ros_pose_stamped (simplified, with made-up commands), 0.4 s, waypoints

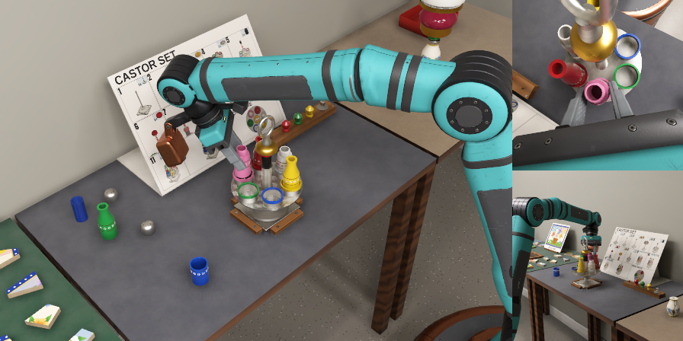R 592 429 140, -24 -42 -88, -87 50 0, 35. Camera -358 830 1009, 68 -31 -66, -43 -90 -2
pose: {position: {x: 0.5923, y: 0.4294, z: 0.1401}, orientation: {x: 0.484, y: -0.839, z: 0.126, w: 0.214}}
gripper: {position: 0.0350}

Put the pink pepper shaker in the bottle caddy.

pose: {position: {x: 0.5924, y: 0.4292, z: 0.1205}, orientation: {x: 0.484, y: -0.839, z: 0.126, w: 0.215}}
gripper: {position: 0.0280}
